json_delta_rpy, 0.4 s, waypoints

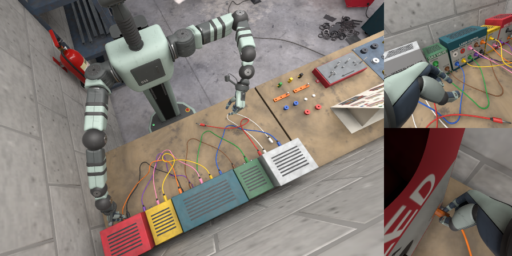R 659 -437 66, 45 41 -79, -1 -88 -47, 2, tips 9 30 104, 13 51 106, 6 38 52, -8 37 46. L 414 291 252, -5 -59 -81, -100 9 -1, 12, tips 12 -22 104, 13 -57 105, 6 -36 62, -8 -34 55. Base. Camera 732 17 1092, -35 7 -93, 40 91 -8

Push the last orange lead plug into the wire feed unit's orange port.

{"right": {"position": {"x": 6.9, "y": 4.2, "z": 3.4}, "rotation": {"roll": 0.2, "pitch": 0.1, "yaw": 0.3}, "grip": 0.00, "thumb": {"thumb_x": 0.7, "thumb_y": 0.0, "thumb_z": 0.0}, "index": {"index_x": 0.0, "index_y": 1.2, "index_z": 0.1}, "ring": {"ring_x": 0.0, "ring_y": 0.0, "ring_z": -0.1}}, "left": {"position": {"x": -3.9, "y": -8.3, "z": -14.0}, "rotation": {"roll": 0.0, "pitch": 0.0, "yaw": -0.5}, "thumb": {"thumb_x": -0.1, "thumb_y": 0.3, "thumb_z": 0.0}, "index": {"index_x": -0.1, "index_y": 0.2, "index_z": 0.0}, "middle": {"middle_x": 0.0, "middle_y": -0.1, "middle_z": 0.2}, "ring": {"ring_x": -0.2, "ring_y": -0.5, "ring_z": -0.5}}, "base": {"forward": 0.1, "left": 0.0, "turn_left": 0.0}}
